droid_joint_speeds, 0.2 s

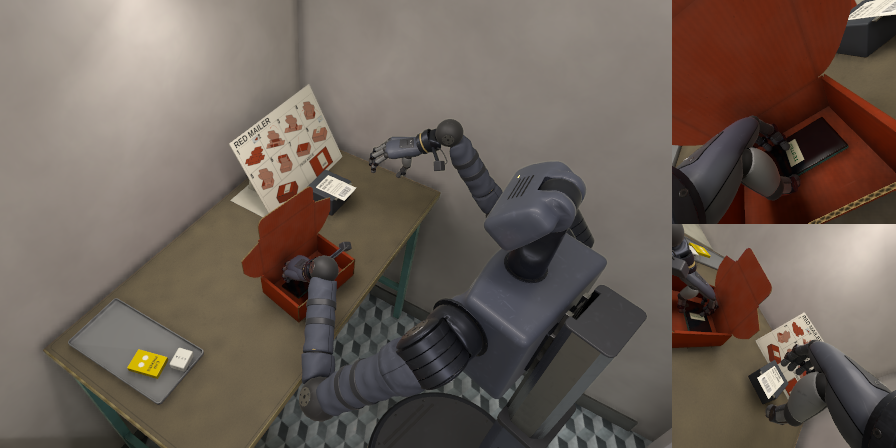R joints 41 29 -10 111 53 -89 -16, 579 -199 1072, 31 5 -95, 67 69 26, 63, tips 15 8 125, 21 86 125, 4 86 125, -12 86 122, -27 88 109. L joints 28 27 -39 105 14 -77 52, 563 128 845, 6 -14 -99, -99 -9 -5, 49, tips 15 -16 124, 21 -69 124, 4 -92 126, -12 -86 122, -28 -79 110. Torso joints 704. Base. Camera -137 668 2019, 50 -47 -73, -67 -75 2

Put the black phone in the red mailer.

[0.00, 0.00, 0.00, -0.01, 0.00, 0.00, 0.00, 0.35, 0.000, 0.000, 0.000, 0.000, 0.000, 0.000, 0.000, 0.000, 0.000, 0.000, 0.000, 0.000, 0.000, 0.000, 0.000, 0.01, 0.00, 0.00, 0.00, 0.01, -0.01, 0.00, 0.47, 0.000, 0.067, 0.010, 0.001, -0.012, -0.001, -0.005, -0.060, 0.005, 0.001, -0.014, 0.000, 0.000, -0.011, 0.000, 0.000, 0.000, 0.000, 0.00]
